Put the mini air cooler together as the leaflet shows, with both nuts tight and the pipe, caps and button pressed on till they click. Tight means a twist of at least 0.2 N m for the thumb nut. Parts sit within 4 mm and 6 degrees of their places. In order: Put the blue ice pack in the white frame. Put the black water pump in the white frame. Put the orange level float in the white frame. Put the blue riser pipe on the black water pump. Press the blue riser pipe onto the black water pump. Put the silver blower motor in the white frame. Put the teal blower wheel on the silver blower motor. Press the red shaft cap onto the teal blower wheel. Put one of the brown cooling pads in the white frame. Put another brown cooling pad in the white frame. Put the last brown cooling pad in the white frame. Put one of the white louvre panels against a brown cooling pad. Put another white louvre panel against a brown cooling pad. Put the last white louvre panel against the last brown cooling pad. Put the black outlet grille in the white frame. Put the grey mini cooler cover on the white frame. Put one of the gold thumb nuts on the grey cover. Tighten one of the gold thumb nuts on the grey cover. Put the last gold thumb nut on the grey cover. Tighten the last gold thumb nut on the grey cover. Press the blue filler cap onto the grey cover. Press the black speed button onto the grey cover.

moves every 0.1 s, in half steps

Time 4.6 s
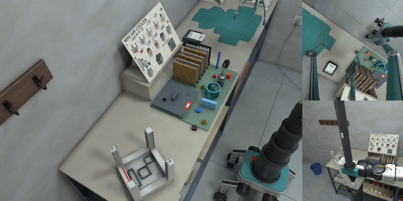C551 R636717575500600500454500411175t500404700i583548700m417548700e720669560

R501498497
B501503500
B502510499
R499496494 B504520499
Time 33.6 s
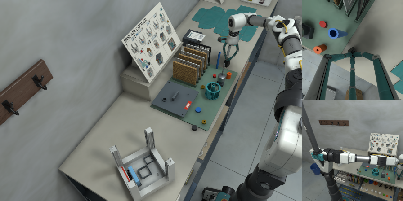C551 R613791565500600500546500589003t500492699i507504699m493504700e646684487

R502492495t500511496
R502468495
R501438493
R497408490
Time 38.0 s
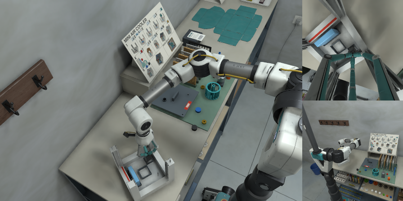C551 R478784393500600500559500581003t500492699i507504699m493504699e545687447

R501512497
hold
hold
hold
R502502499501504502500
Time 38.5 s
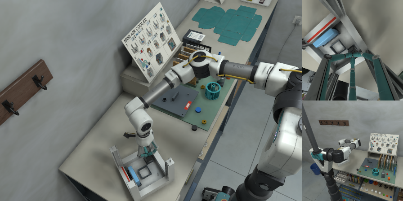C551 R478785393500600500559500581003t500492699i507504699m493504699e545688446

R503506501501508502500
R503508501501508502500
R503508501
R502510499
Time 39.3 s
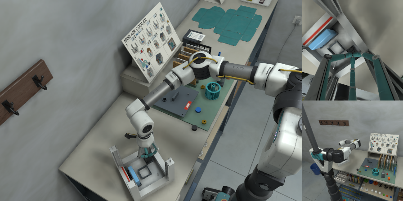C551 R478789393499600500562500578003t500492699i507504699m493504699e545690446

hold
hold
R501500497
Ri486492494m515493494
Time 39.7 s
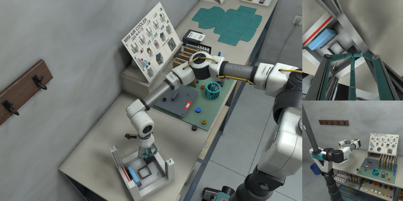C551 R478789393499600500562501578003t500492699i507504699m493504699e545690446

Rt500507497i489494496m511494496
Rt500502499i496498499m504498499
R501498497t500499500i500501500m499500500
Rt500499500i501501500
R501498497t500498500i501501500m498501500
Rt500498500i502501500m498501500
Rt500495500i505503500m495503500
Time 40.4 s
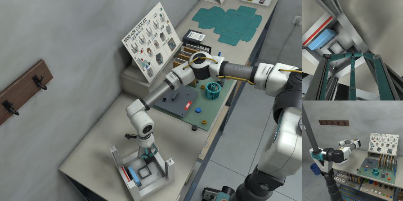C551 R478789393499600500562500578009t500489699i510506699m491506699e545690446

Ri505503500
Rt500497500i503502500
R501494497t500497500i502501500m497501500
R501474497t500492500i506503500m493504500
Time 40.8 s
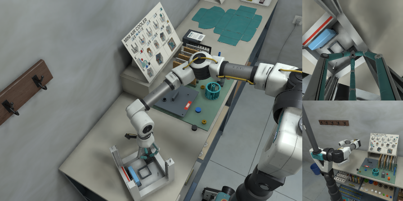C551 R478789393499600500562500578020t500483699i514509699m486508699e545690446

R501446497t500487500i511506500m489506500
R501408497t500485500i513507500m487507500
R501378497m491505500
R501356497t500496500
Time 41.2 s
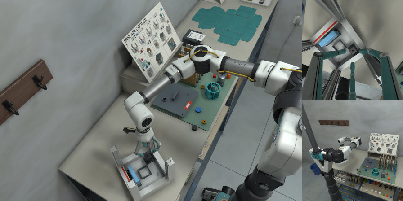C551 R478773393498600500562501578052t500467699i528516700m472516699e546683449

R504350498
R510354506
R521366518499498498500e523426529
R541390541499496498500
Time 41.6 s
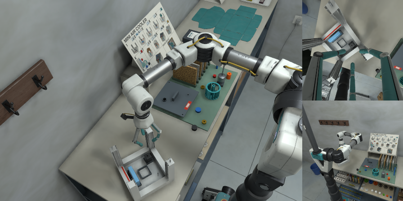C551 R480749395498600500562501579053t500467699i528516700m472516699e548670452

R562416562499494498500
R579450582501494497500
R589478595501492497500
R599498605501492497500
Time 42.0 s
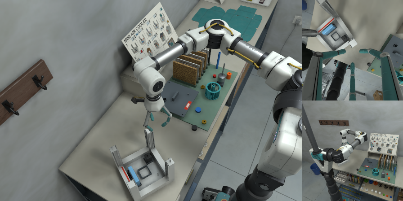C551 R494741410499600500558501581053t500467699i528516700m472516699e560663465

R606506613500490496500
R610510617500490496500
R613510618500490496500
R613510618501490497500e644506567
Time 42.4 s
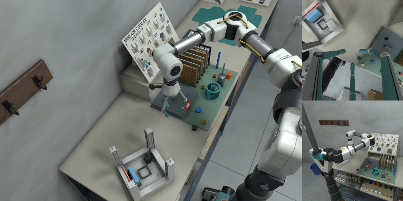C551 R513743430500600499553500585053t500467699i528516700m472516699e582665480

R613510618501490497500
R613510618500490496500
R613510618500490496500
R611510619500490496500
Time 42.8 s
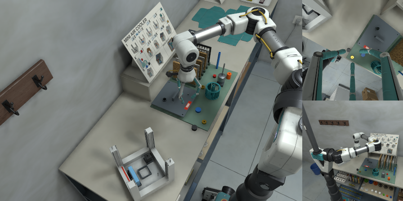C551 R532745451501600499548500588053t500467699i528516700m472516699e608667489

R611510619501490497500e655512512
R611508619501490497500e650510502
R613508618501490497500
R613510618500490496500
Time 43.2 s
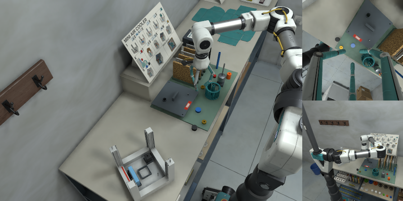C551 R549747470502600499543500590053t500467699i528516700m472516699e634669490

R614510620500490496500
R611510619500490496500
R612508621501490497500
R611508619501490497500
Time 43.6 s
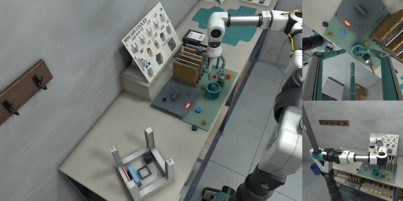C551 R571749494504600498537500593053t500467699i528516700m472516699e654672486

R613508618501490497500
R613510618501490497500
R610510617501490497500
R606512613501490497500
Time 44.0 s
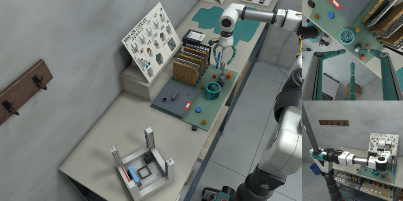C551 R591751514505600498532500595053t500467699i528516700m472516699e668674480

R599520605501492497500
R588540593502492499500
R575566578502494499500
R556594556
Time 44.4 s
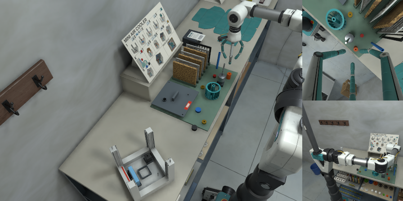C551 R605760531506600497527501596053t500467699i528516700m472516699e672674478

R536614537502498499500
R519622517502498499500
R507620505
R503598496
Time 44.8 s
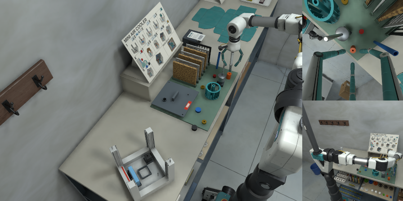C551 R609781534507600497526501596053t500467699i528516700m472516699e668675480

R503570496
R500538496
hold
R498502496
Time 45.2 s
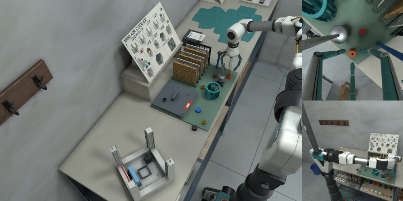C551 R609788534507600498527500596053t500467699i528516700m472516699e665677481

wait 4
R502496495
hold
hold
R500496496
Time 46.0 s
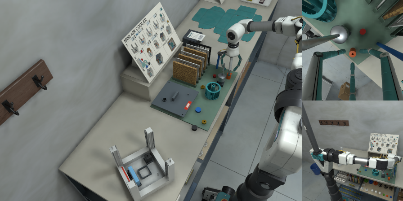C551 R609788534507600498526500596053t500467699i528516700m472516699e665677481

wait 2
R502506495t500505500i496498500m504498500
R506516494
R506526494t500505500i496497500m504498500
R506528494t500505500i496497500m504498500
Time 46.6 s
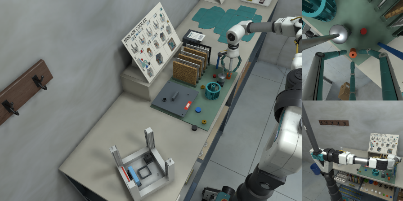C551 R609790534507600498526500596044t500472699i525514699m475514699e665677482

R504524495i496498500m504498500
R503516496t500505500i496498500m504498500
R501508497t500504500i496498500m504498500
R500504496t500504500i496498500m504498500
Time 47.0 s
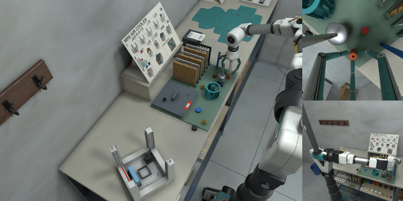C551 R610794534507600498526500596033t500478699i520511699m480512699e663678482

Rt500504500i496498500m504498500
Rt500504500i496498500m504498500
Rt500504500i496498500m504497500
R501496497t500501499i497498499m502498499
